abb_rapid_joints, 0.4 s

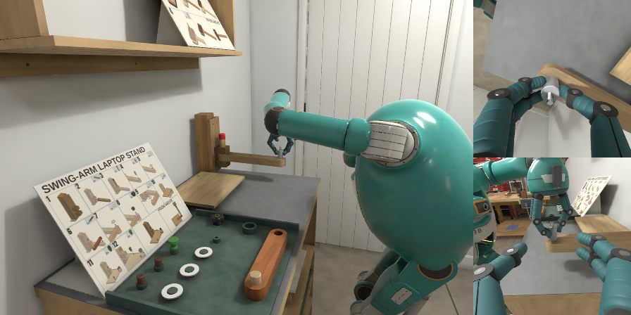R joints 49 56 -6 79 136 -92 18, 489 -229 177, -12 98 -17, 99 12 0, 70, tips 0 -44 145, 12 42 147, -12 43 147. L joints 113 19 -66 73 91 -99 -71, 475 -104 142, 2 0 -100, 86 51 2, 16, tips 0 16 144, 12 -16 146, -12 -17 146. Torso joints 438. Base. Camera 39 1124 510, 45 -85 -29, -89 -46 -3
T_ROB_R: MoveAbsJ [48.7,56.3,-5.7,79.3,136.3,-91.7,17.7], vmax, fine, tool0;
T_ROB_R: g_MoveTo 69.6;
T_ROB_R: Set_thumb [0.0,-44.1,145.2];
T_ROB_R: Set_index [11.5,42.4,146.8];
T_ROB_R: Set_middle [-11.5,42.8,146.5];
T_ROB_L: MoveAbsJ [113.4,19.1,-65.9,73.0,90.7,-98.7,-70.8], vmax, fine, tool0;
T_ROB_L: g_MoveTo 15.8;
T_ROB_L: Set_thumb [0.0,16.5,144.4];
T_ROB_L: Set_index [11.5,-16.1,145.8];
T_ROB_L: Set_middle [-11.5,-16.7,146.0];
Set_torso [438.3];
Set_base [0.0,0.0,0.0];

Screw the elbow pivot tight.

T_ROB_R: MoveAbsJ [48.7,56.3,-5.7,79.4,136.3,-91.6,17.7], vmax, fine, tool0;
T_ROB_R: g_MoveTo 70.1;
T_ROB_R: Set_thumb [0.0,-44.3,145.2];
T_ROB_R: Set_index [11.5,42.7,146.8];
T_ROB_R: Set_middle [-11.5,43.2,146.4];
T_ROB_L: MoveAbsJ [113.6,18.6,-65.7,72.2,90.6,-99.1,-125.2], vmax, fine, tool0;
T_ROB_L: g_MoveTo 0.9;
T_ROB_L: Set_thumb [0.0,5.9,140.4];
T_ROB_L: Set_index [11.5,-8.4,143.1];
T_ROB_L: Set_middle [-11.5,-7.8,143.0];
Set_base [-0.2,-0.1,0.0];
